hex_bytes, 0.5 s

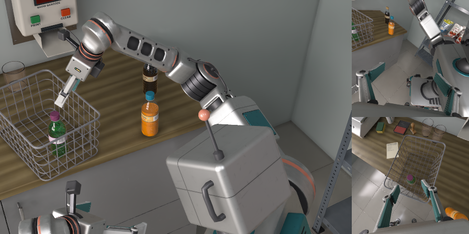R -277 976 1205, -44 89 13, 29 0 96, 69. L -102 998 781, 46 58 67, 87 -14 -48, 144. Camera 1243, 2 66 75, 100 -4 0

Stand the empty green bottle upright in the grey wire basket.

7FE8077B2800800800847800800800800800800000
